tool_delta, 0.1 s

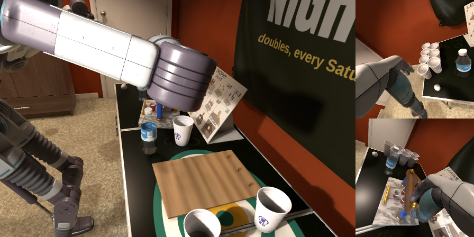R -67 440 961, 0 100 1, 34 -1 94, 18, tips 21 39 152, 33 75 154, 8 78 155. L -417 340 1364, 1 100 2, -69 2 -72, 119, tips 21 14 152, 30 -130 154, 6 -130 154. Base. Camera 624, 2 52 86, 100 -5 0

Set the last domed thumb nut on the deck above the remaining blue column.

R501501500500500548485t502515496i499493498m500490496 L500500500500500500500 B500500500
